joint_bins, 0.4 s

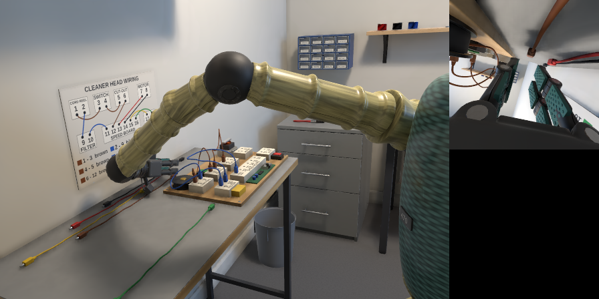R joints 113 -13 -30 73 -36 -76 -55, 809 -502 50, -42 -85 -31, 90 -44 -1, 30. Torso joints 476. Camera 500 701 499, 9 -95 -31, -100 -7 -6

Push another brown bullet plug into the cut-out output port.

128 128 128 128 128 128 128 68 128
